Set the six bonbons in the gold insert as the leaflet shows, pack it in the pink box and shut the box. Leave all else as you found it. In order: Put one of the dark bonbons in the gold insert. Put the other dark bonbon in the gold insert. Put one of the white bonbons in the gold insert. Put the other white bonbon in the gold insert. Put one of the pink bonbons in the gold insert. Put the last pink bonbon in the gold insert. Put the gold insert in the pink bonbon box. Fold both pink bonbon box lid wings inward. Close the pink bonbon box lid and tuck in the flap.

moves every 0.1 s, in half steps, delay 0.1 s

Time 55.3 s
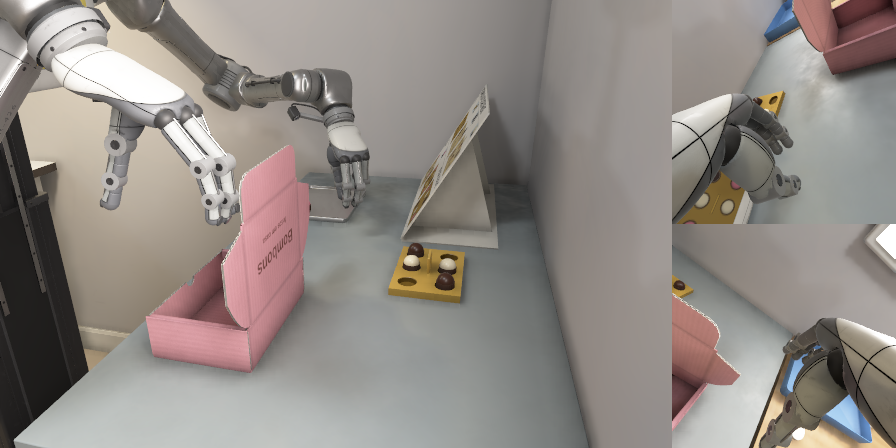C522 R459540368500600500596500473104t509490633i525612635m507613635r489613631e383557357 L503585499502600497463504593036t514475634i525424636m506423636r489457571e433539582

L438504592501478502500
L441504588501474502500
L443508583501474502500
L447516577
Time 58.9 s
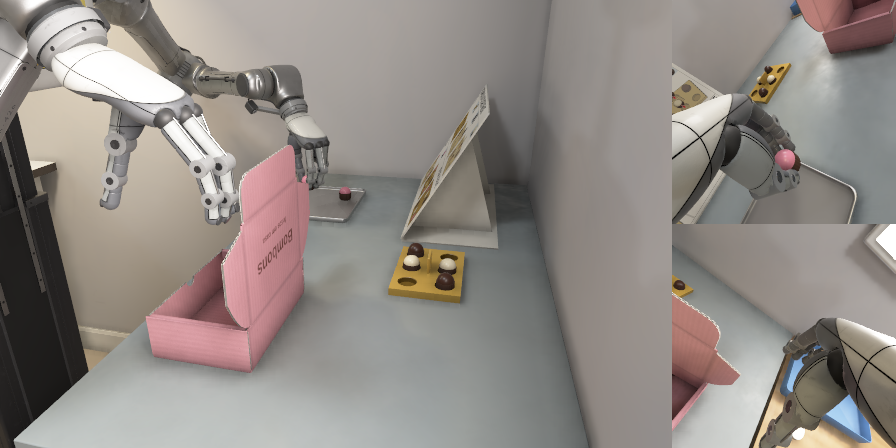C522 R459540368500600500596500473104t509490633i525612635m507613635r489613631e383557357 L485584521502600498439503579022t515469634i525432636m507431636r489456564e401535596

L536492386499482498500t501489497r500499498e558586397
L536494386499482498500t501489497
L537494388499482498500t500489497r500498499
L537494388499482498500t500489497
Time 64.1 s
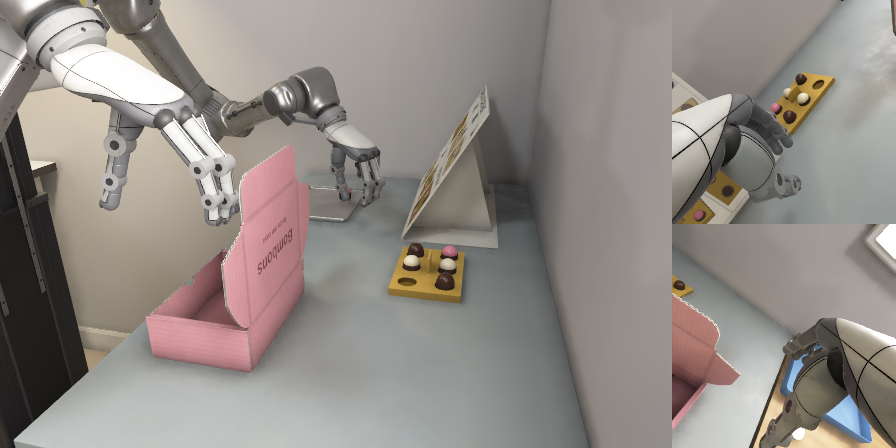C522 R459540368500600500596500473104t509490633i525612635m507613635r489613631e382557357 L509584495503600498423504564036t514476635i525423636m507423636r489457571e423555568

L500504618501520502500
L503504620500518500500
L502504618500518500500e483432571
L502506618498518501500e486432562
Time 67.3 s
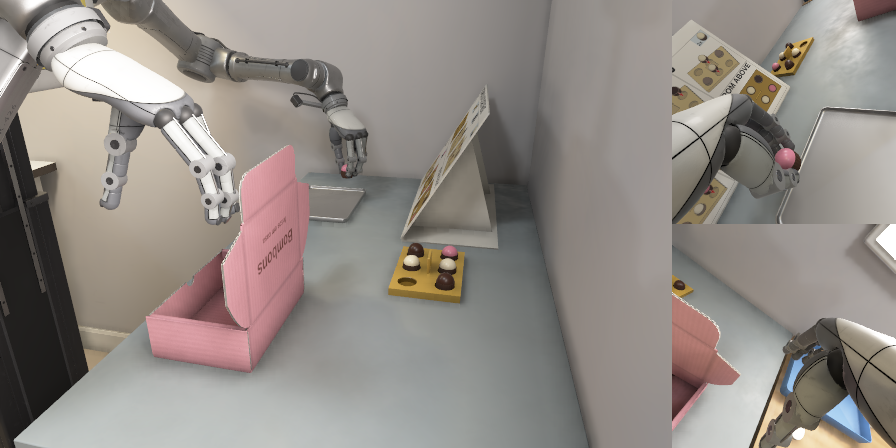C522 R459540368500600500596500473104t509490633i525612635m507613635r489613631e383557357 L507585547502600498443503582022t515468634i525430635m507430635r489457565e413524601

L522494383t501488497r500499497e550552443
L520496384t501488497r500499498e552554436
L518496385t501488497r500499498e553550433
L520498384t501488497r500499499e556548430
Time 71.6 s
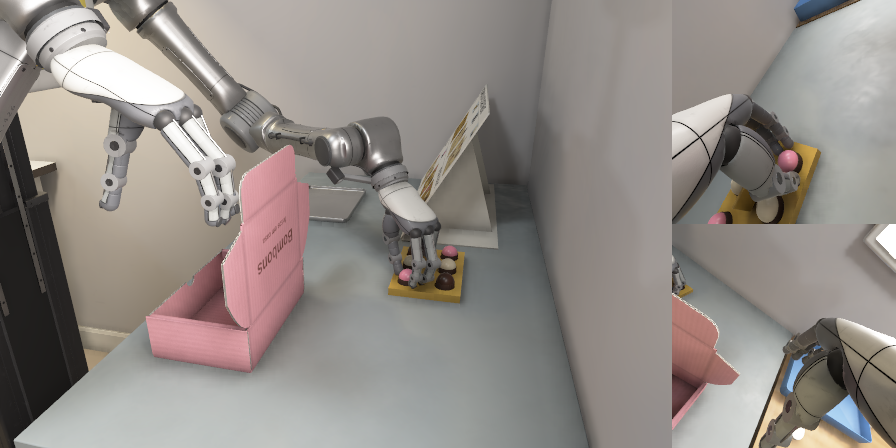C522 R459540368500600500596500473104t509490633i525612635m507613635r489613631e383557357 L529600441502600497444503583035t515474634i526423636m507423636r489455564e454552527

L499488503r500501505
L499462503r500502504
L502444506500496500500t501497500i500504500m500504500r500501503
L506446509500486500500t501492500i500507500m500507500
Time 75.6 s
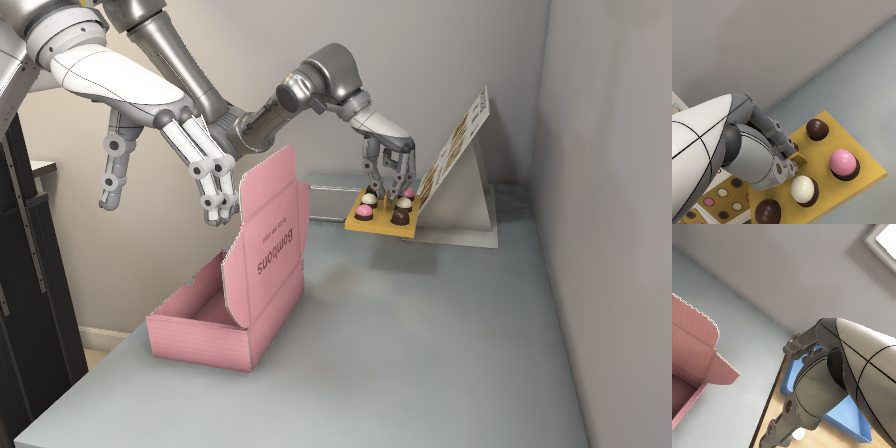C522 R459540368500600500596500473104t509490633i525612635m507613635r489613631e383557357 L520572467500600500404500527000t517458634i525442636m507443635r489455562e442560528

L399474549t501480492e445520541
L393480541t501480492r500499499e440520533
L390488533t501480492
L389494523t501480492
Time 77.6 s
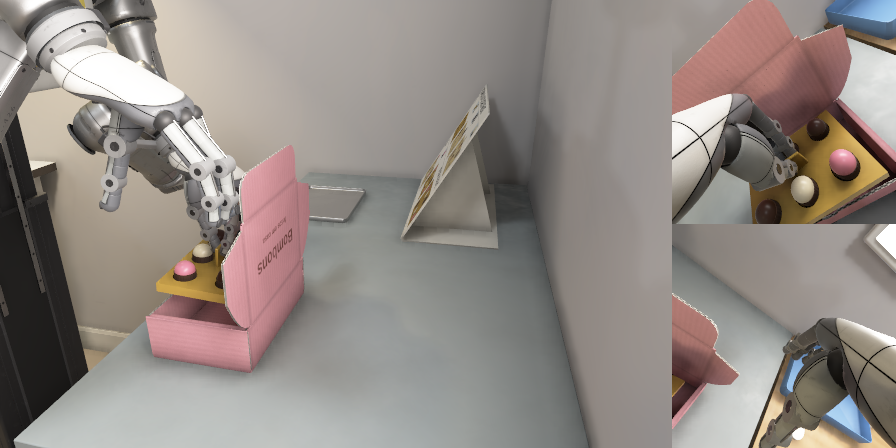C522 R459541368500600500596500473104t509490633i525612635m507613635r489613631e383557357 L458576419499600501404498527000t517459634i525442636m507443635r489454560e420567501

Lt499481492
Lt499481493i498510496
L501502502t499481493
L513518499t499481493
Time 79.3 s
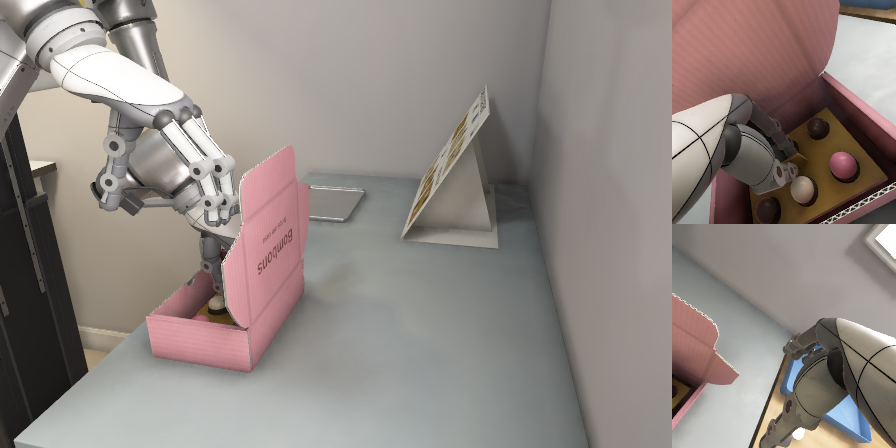C522 R459540368500600500596500473104t509490633i525612635m507613635r489613631e383557357 L462596418498600501404498528007t517462634i525439636m507439635r489454560e420568508

Lt500503500m500496500r500502508
Lr500501506
Lt500500501i501500500r500501505
Rt501508502i500505498m500502500
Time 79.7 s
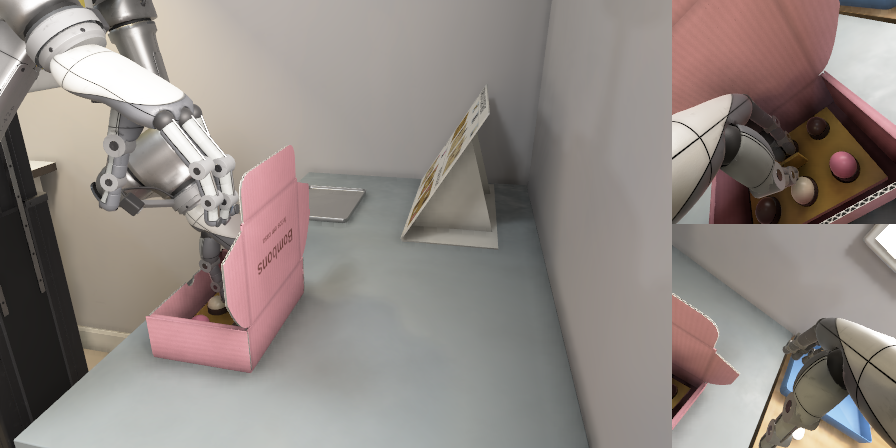C522 R459540368500600500596500473104t509490633i525612635m507613635r489613631e383557357 L462596418498600501404498528015t516466634i525434636m507435635r489456569e420568508

Rt505535505i501516493m500511498r499506498 Lm499499501r500500502
Rt512572497i503530482m499533490r498513496
Rt518595473i504535474m498545480r495531485 Lm499498501
Rt516577466i503523480m498532483r494529484 Lm500498500
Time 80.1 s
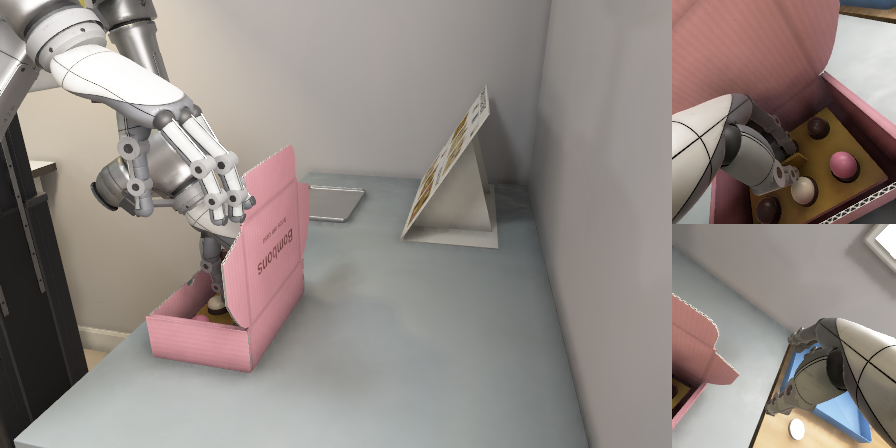C522 R459540368500600500596500473078t517541637i527635624m506637630r487623628e383557357 L462596418498600501404498528015t516465635i526434636m506435636r489457571e420568508

Rm499515488r495525481
Ri500505494m500508492r498509492
Rt502506493i501503496m500501499r499502498
Rt500499498i502493506m500458522r500483512
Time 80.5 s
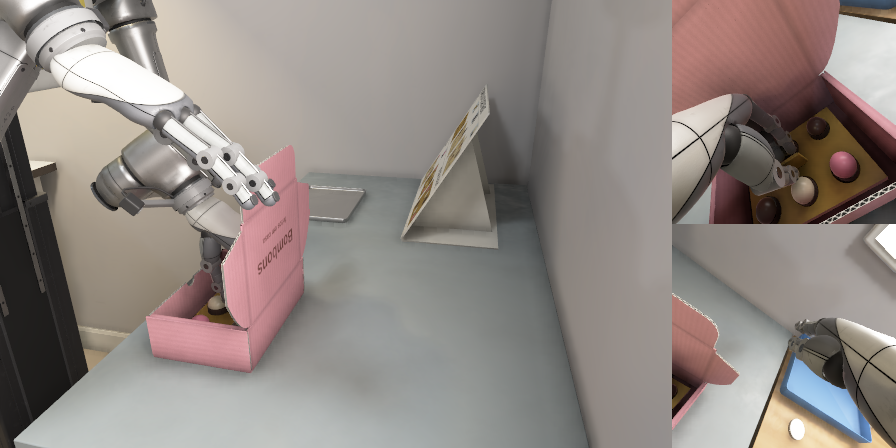C522 R459540368500600500596500473039t530601605i528649611m505664612r482652610e383557357 L462596418498600501404498528015t516465635i526434636m506434635r489456571e420568508

Rt499493500i503481514m501399511r504426518 Lt500500499
Rt498485501i503480514m501389461r507394481
Rt498487500i501484509m501430438r507415444 Lm501498501
Rt499492499i501492503m500481450r503465439
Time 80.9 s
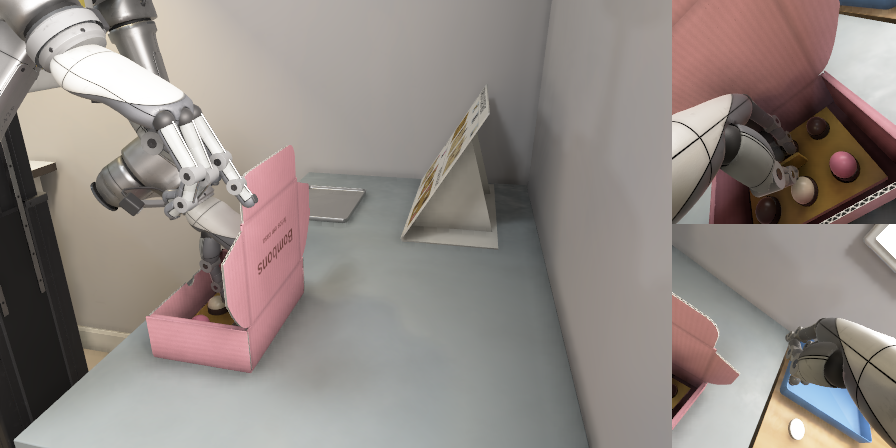C522 R459540368500600500596500473000t528593603i531626629m505548603r488555612e383557357 L462596418498600501404498528015t516465634i526434636m506434635r489456571e420568508

Rt500497497i500494502 Lt500500501
Rt500498497i500499499
Rt500498499i500501498r500501497
Rt500499499i500503498m501500498 L499496503
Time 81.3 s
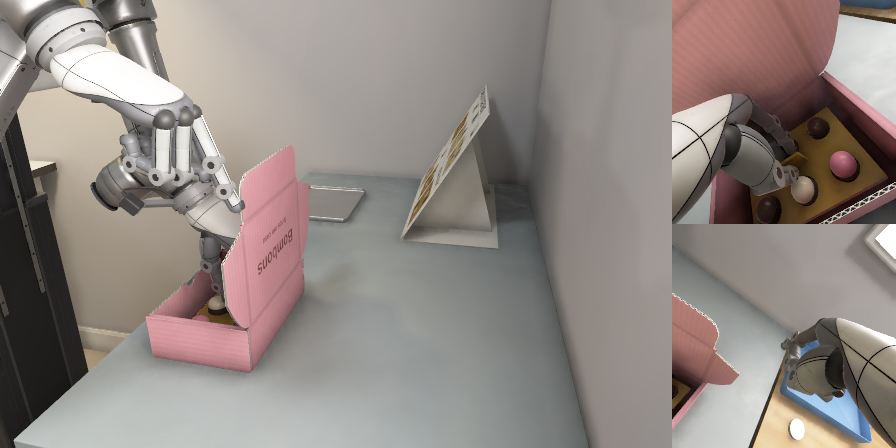C522 R459540368500600500596500473000t527586602i531615634m505543571r489540565e383557357 L462596418498600501404498528015t516465634i526434636m507434635r489456571e420568508

R504500511499498492500t500499500i500504497e507522545 L498476501
R513502523498496484500i501504497e511544592 L498448501
R521504537496494474500i501504497m500500498e505554630 L498432505497504497500m499501500
R527506545494494468500i501504497e488550636 L500430511494508491500
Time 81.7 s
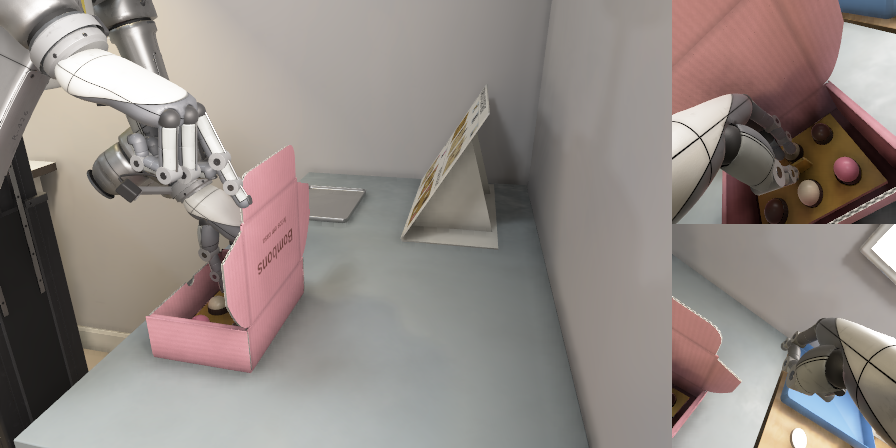C522 R461541370508600500597493475000t527585602i531615634m506543571r489541564e384562366 L462589417499600501404498529016t516465635i526434636m507432636r489456571e420568507

R528508547492494464500i500504497e460540609 L500450515490512485500
R528508547493492462500i500504497e434528561 L497474519485516478500
R525510546493492460500i500504497e415518523 L496490523481520473500
R523512547494492459500i501504497e406512508 L497494525480522471500
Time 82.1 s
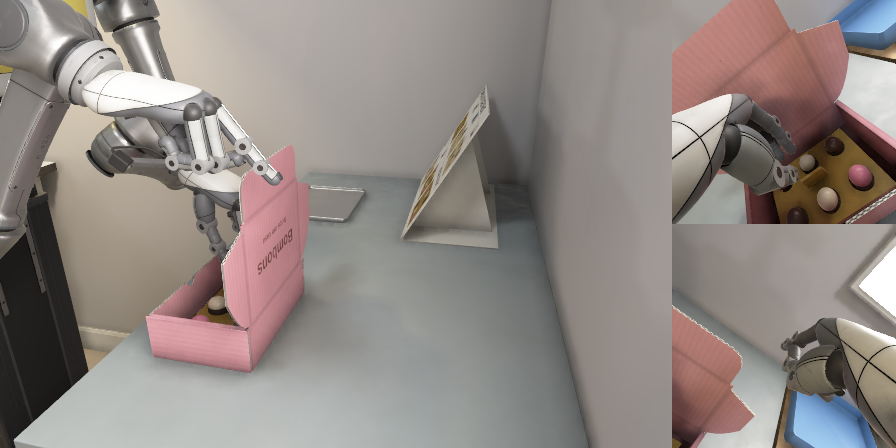C522 R468542379532595497593468481000t527585602i530615634m506543570r489541564e377570387 L462581420510599492408513537015t516465635i526434636m506434636r489456571e423568512

R518514551494492459500i501504497e403508506 L497496525480522471500
R512516551495490461500i501504497e403504511 L497496525478522472500
R505518554495490461500i501504497e403500517 L497496525478522472500
R501520556494490459500i500504497e406496525 L497498525478522472500
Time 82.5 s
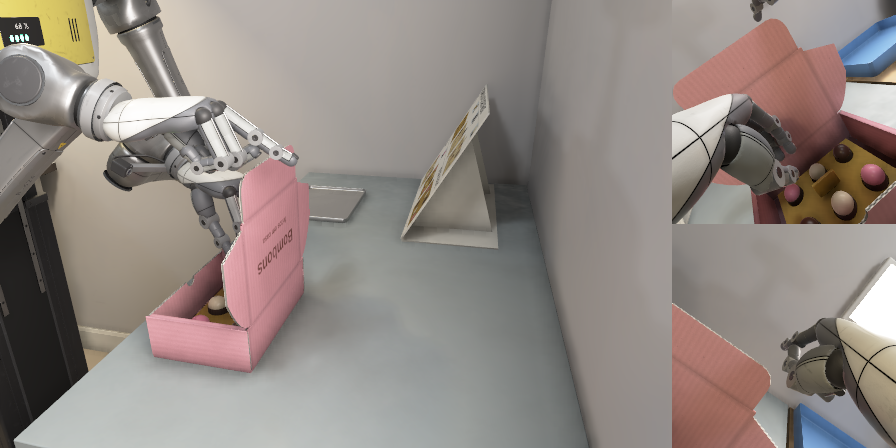C522 R473544389556583495582444488000t527585602i531615634m506543570r489541564e359572389 L463579424528593475420536547015t516465635i526434636m506434636r489456571e424567530

R495522558494490459500i500504497e410496538 L499498524478522472500
R488524556497490460500i500504497e418494554 L499498524480522471500
R486526557497490460500i501504497e428492572 L499498524480522471500
R486526555496490463500i501504497e442490597 L499498524478524472500
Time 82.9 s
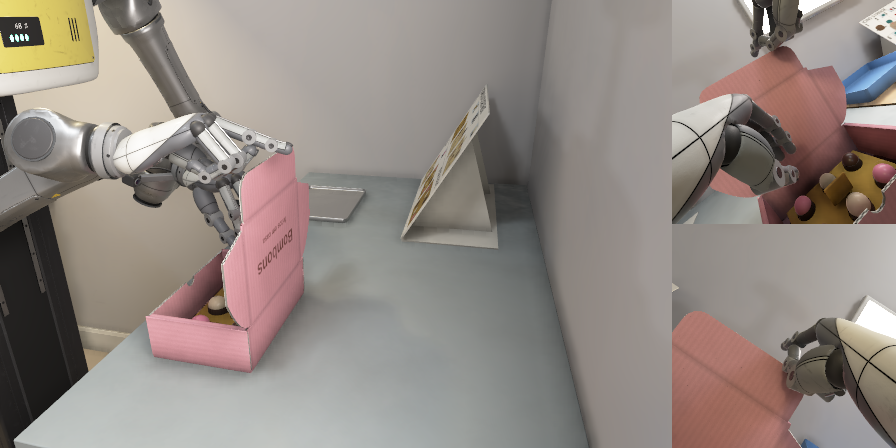C522 R473548400577564496564423494000t527585602i530615634m506543570r489541564e342571396 L463578428541581458437558551015t516465635i526434636m506434636r489456571e423564547

R489522548496492469500i501504497e461488597 L499498524478524472500
R490516534497494477500i500504497e478490580 L499500524481522473500
R493510520499496487500i500504497 L499502518485518478500
Ri500504497 L498504512488514486500
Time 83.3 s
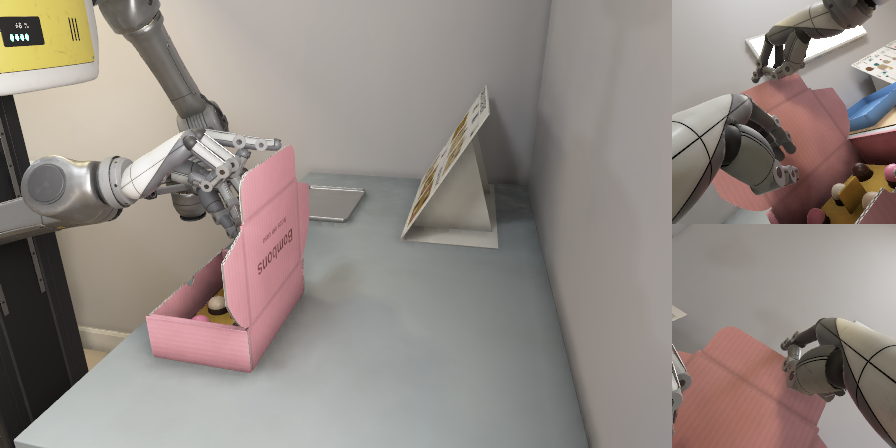C522 R471551409588548498548412499000t527585602i530615634m506543570r489541564e333569415 L464576432547565441458576550015t516465635i526434636m506434636r489456571e420560560

Ri501504497 L499504507493510492500
Ri501504497
Ri501504497
Ri501504497
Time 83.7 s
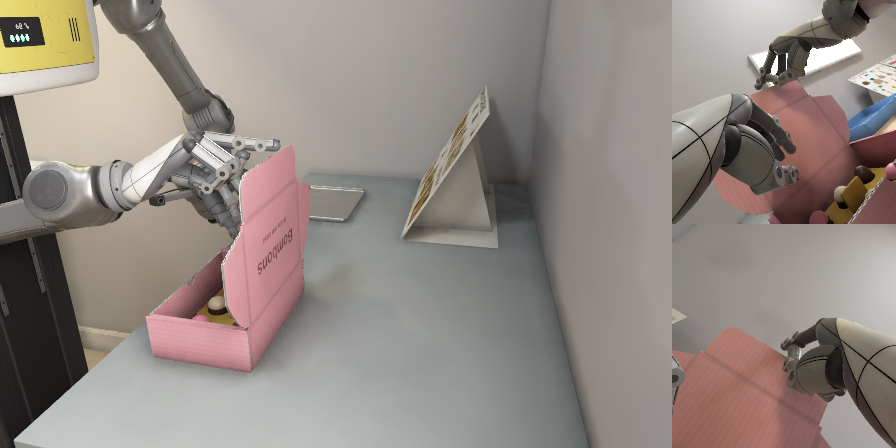C522 R471551409588547499547412499000t527585602i531615634m506543570r489541564e332568417 L464576433547560436464580548015t516465635i526434636m506434636r489456571e423557563

Ri500504497
Ri500504497
Ri500504497
Ri501504497 L499498496
Ri501504497
Ri501504497
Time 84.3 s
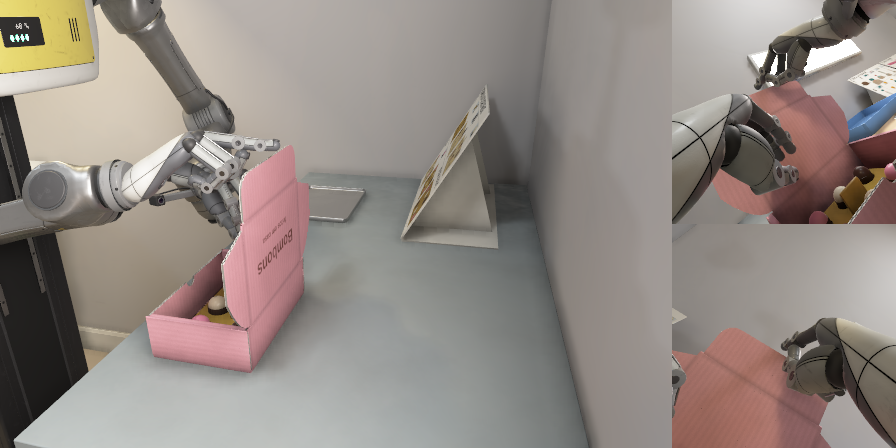C522 R471551409588547499547412499000t527585602i531615634m506543570r489541564e332568417 L464576433547560436464580548015t516465635i526434636m506434636r489456571e423557563

Ri501504497
Ri500504497
Ri500504497 Lt500499500i500497500
Ri500504497 Lt501492499i502481502m501489503r500501504
Ri501504497 Lt507463490i503448495m501461505r499496529
Ri501504497 Lt512442476i503430480m500429494r495458556
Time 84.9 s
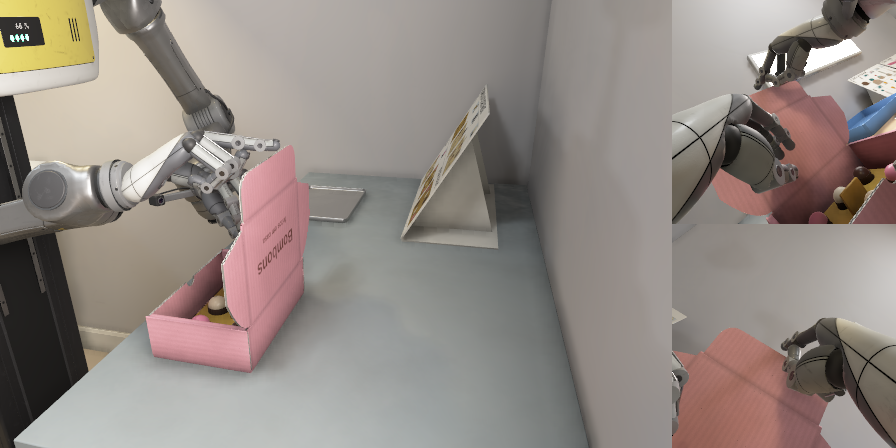C522 R471551409588547499547412499000t527585602i530615634m506543570r489541564e332568417 L464576433547560436464580548020t517460634i527421637m507427638r490457574e423557563

Ri501504497 Lt512443469i501437470m498423478r492400538
Ri500504497 Lt508466477i499465477m497449476r492395502
Ri500504497 Lt503488490i499486488m498477483r497432475
Ri500504497 Lm499494494
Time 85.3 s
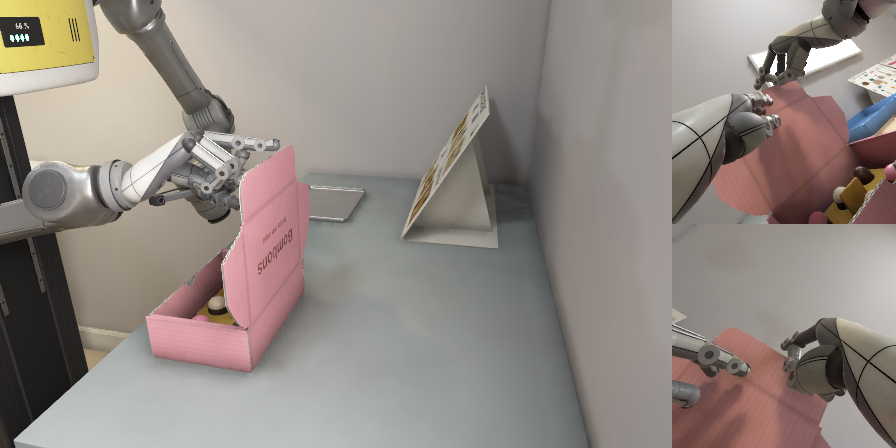C522 R471551409588547499547412499000t527585602i530615634m506543570r489541564e332568417 L464576433547560436464580548037t529399606i529349609m505343619r481355617e423557563

Ri501504497 Lt501498497i501505505m500516511r501501500
Ri501504497 Lt499506501i502517514m500570520r503546524
Ri501504497 Lt498510498i503523518m501609486r507599507
Ri501504497 Lt497516502i502524516m501590440r508604457
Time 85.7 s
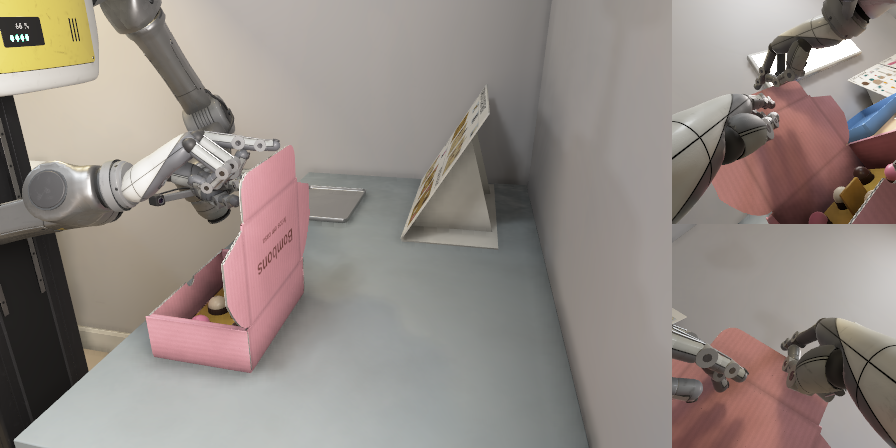C522 R471551409588547499547412499000t527585602i531615634m506543570r489541564e332568417 L464576433547560436464580549010t529400604i530359618m505389637r483375626e423557563

Lt498510499i501517509m501543439r505562437
Ri500504497 Lt499506500i500511505
Ri500504497 Lt500502499m500500493
Ri500504497 Lt500502500r500499494
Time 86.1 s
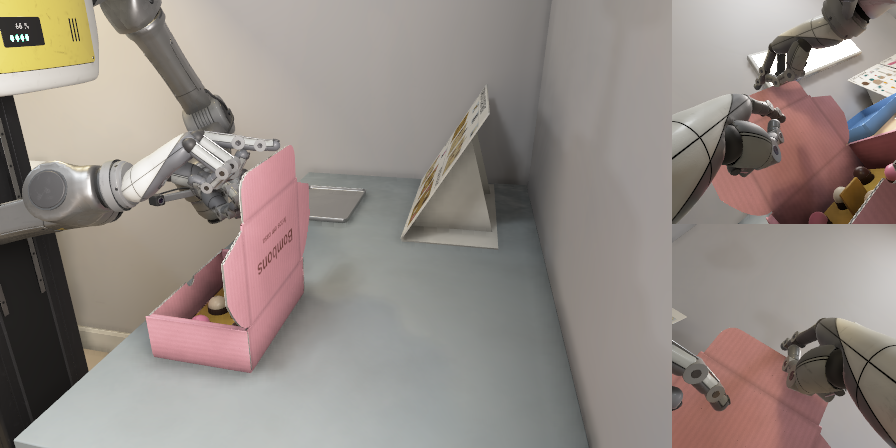C522 R471551409588547499547412499000t527585602i530615634m506543570r489541564e332568417 L464576433547560436464580548000t527413603i531381631m505457575r490460568e423557563

R499504498499500498500i501504497 L501496493t500502501m500500497r500499495
R503516497499500496500i501504497 L513488480499502498500t500502500
R506528498500500496500i501504497 L525480466497504497500
R508534499500500496500i500504497 L536476460496506495500m501500497
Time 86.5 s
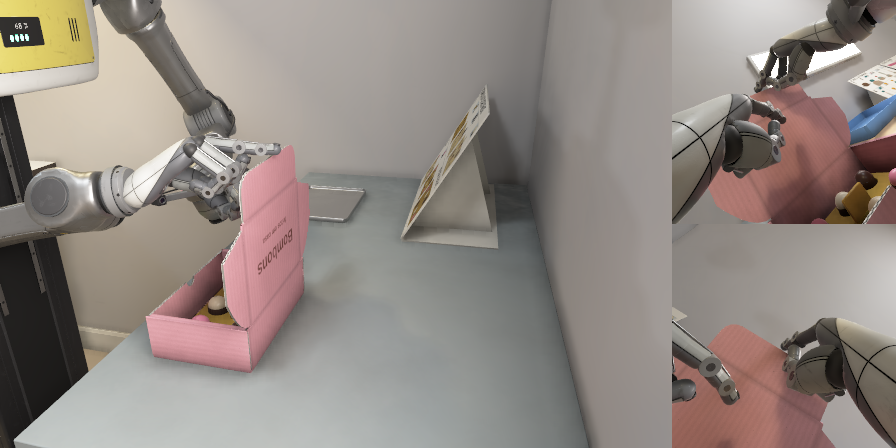C522 R472553408589546499546411500000t527585602i531615634m506543570r489541564e333568418 L465575430547560435465580548000t527414602i531382631m505457573r490459563e424558562

R507532497500500496500i500504497 L535478462497506497500
R504524499i500500498 L525486477
R499518498i501493501 L516496491m500500497
Ri501492501 L514498497
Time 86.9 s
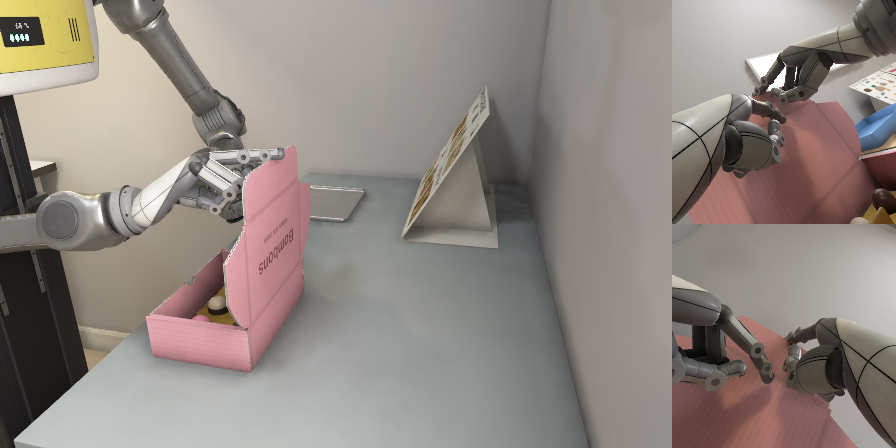C522 R473558408590543499543410499000t527585602i531626629m506543570r489541564e334568423 L472572424546558432468582548000t527414602i531382631m506457572r490459563e431557556

R496506500i501493501 L516498496
Re494500491 L515498494
R494506500i500492503 L515498494m500500498
R492506501i500491504 L511500496i499499499
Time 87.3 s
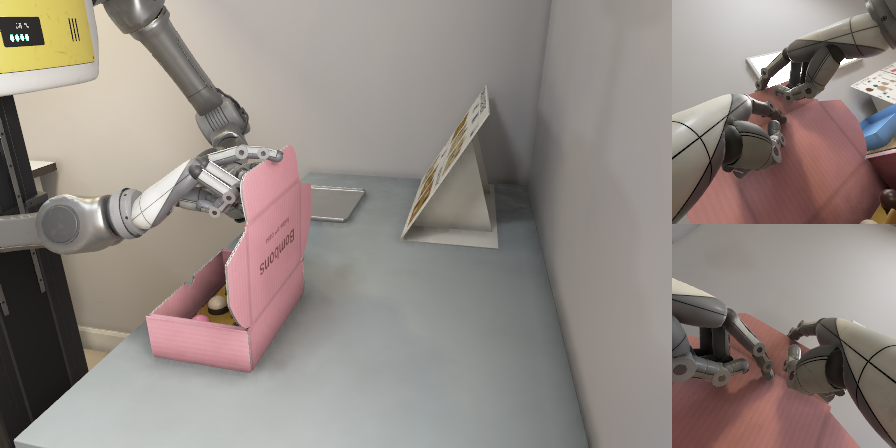C522 R473559408590543499543410499000t527585602i532625626m506543570r489541564e334568423 L475571423546557432468582548000t527415602i532383632m505457571r490459563e433557555

R488506503499500503500i500490504 L507500495i498498499
R482508503500500504500i500488505
R476510505499500507500 L499502498i497498499
R473512507499500507500i500486506 Li497497499
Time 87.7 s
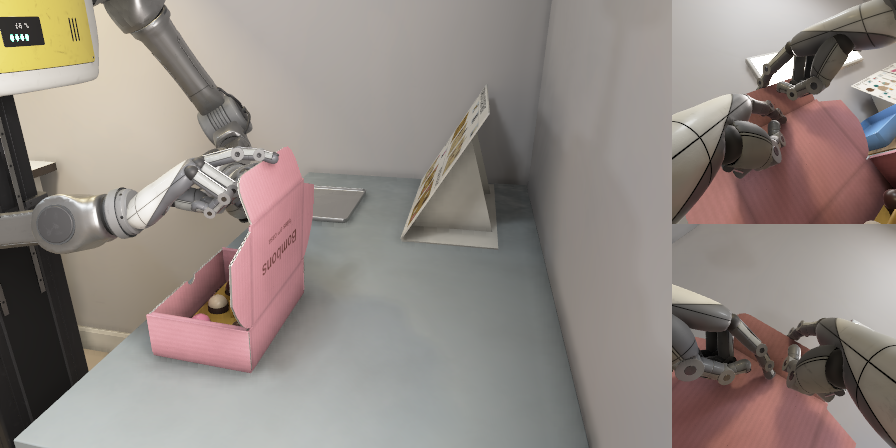C522 R471559409589545499545411499000t527585602i532626627m506543570r489541564e332567423 L476571423546557432469582548000t527415602i532383631m505457570r490459563e435556554

R472514505499500507500 L497504499
R472516505499500507500i500486506 L498508501i498499500
R473518507499498509500 L496514501i498499500
R474520506499498509500i499488505 L494520502
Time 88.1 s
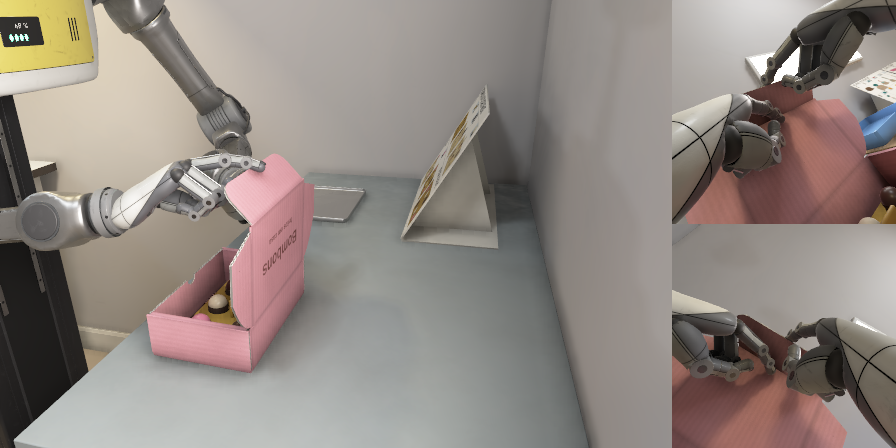C522 R465561410587549498548413499000t527585602i532622629m506543570r489541564e326565424 L476573423546557432468582548000t527415602i530380630m505457570r490459563e434556554

R478522504499500509500i499487505 L492524501500496500500
R482522503i499487505 L491528506500494500500i500501501
R486524503500500506500 L491530510500492500500
R488526503500500506500i498491503 L491532514500492500500i501502501
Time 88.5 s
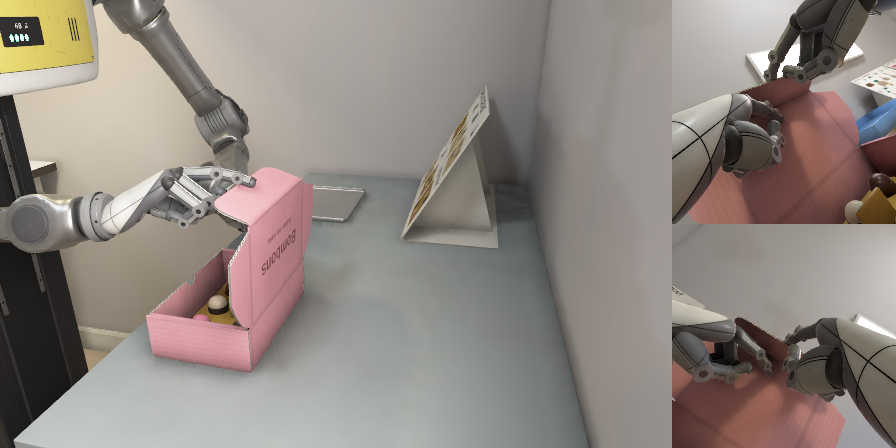C522 R461565411586552499552414499000t527585602i532616632m506543570r489541564e322563424 L474578424548557433467582547000t527415602i530379631m505457570r490459563e433557554

R492530501500500506500i498491503 L491530516500492500500
R497532499500500506500i499494502 L495524519501492502500i501501500
R501530497 L497516520500494500500
R501522497500500504500i499496501 L498508516500496500500
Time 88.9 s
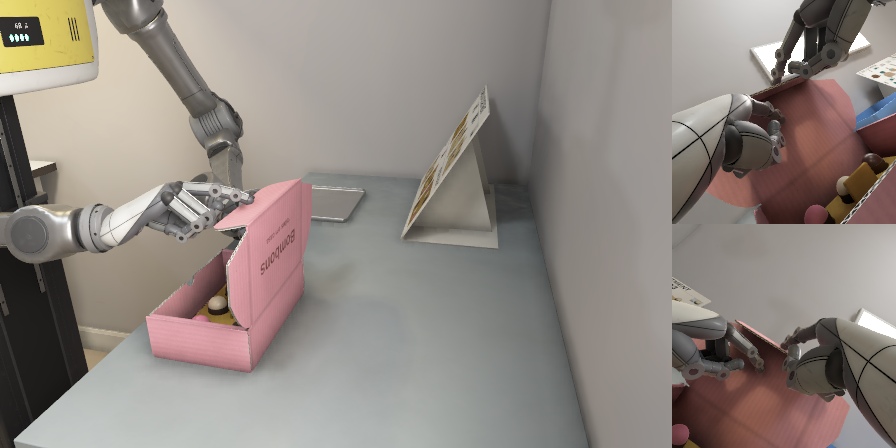C522 R460571412584554499554416499000t527585602i531614633m506543570r489541564e320563425 L474584428551557436464582544000t527415602i531382631m505457570r490459563e429559555

R499506498i499497501 L497504514
R496482500i498497500 L498500516502496499500
R494458500500500500500 L494496524503494501500
R490440502i498495501 L486492540506492504500
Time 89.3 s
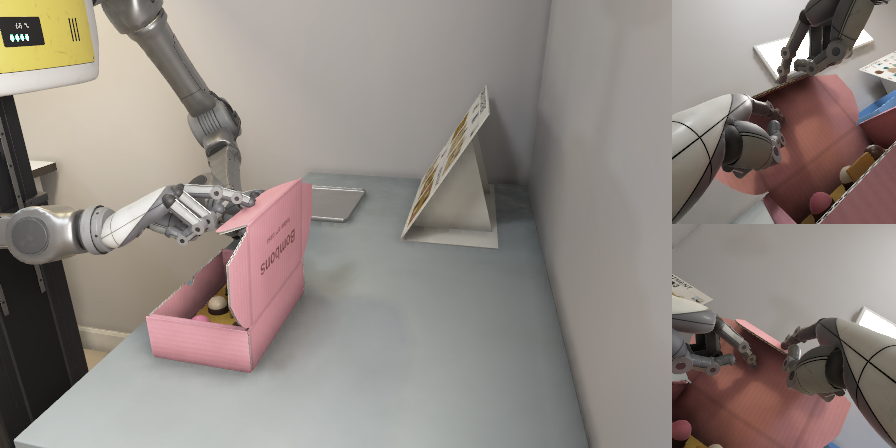C522 R460570412583555499555417499000t527585602i531614633m506543570r489541564e320563425 L474585432553558438463582544000t527415602i531382631m505457570r490459563e428558557

R486432503499500498500i499498500 L481490551509492507500
R484432504 L481488549509492507500
R488448503i501506498 L484490536507492506500
R494472500i501507498 L490494519
